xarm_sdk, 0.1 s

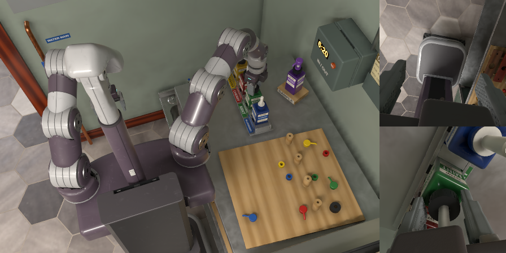R 361 -547 156, 0 0 -100, -59 81 0, 47. L 411 47 218, 0 0 -100, 0 -100 0, 94. Base. Camera -597 -76 1511, 54 -10 -84, -29 -95 -8
right.set_servo_cartesian([360.9, -547.0, 156.4, 179.9, -0.1, -143.8])
right.set_gripper_position(428)
left.set_servo_cartesian([410.9, 46.8, 217.5, -179.9, 0.1, 0.0])
left.set_gripper_position(850)
base.move(0.0, 0.0, 0.0)

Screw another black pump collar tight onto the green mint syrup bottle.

right.set_servo_cartesian([360.4, -546.6, 156.4, 179.9, -0.1, -114.8])
left.set_servo_cartesian([411.1, 46.6, 217.4, -179.9, 0.1, 0.0])
